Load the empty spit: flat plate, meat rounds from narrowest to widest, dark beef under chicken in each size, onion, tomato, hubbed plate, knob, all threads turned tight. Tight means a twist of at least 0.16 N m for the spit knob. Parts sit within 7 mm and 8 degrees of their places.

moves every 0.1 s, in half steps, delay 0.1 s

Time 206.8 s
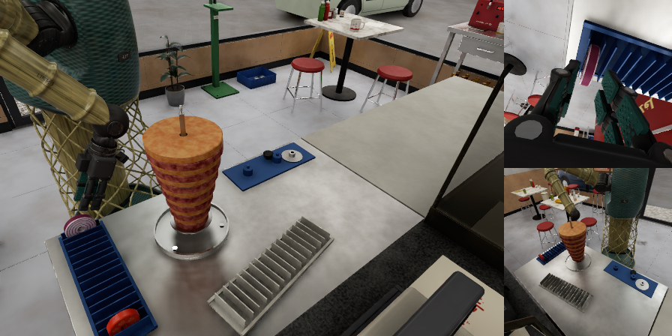C537 R400657411464589472561500421032e352514392

R486544486e504530484
R480550486e501536481
R482546486e502530484
R487534490
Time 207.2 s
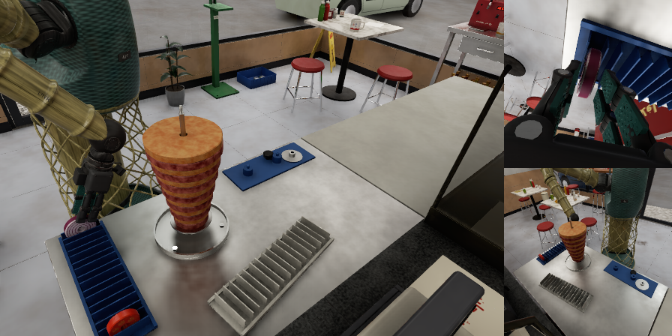C537 R397668408464589473561500421029e353520389

R493518497
hold
hold
R499498502500500500487
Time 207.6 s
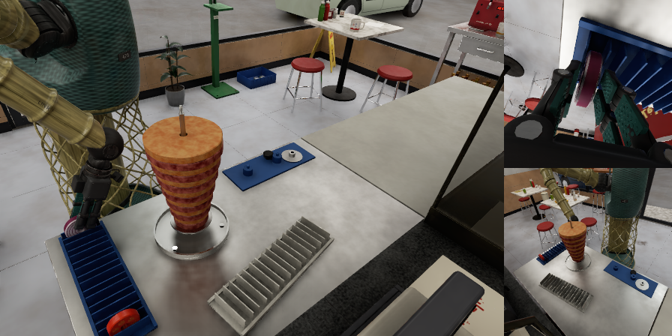C537 R395671407464589472561500421029e354523388

hold
hold
hold
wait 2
R502480501
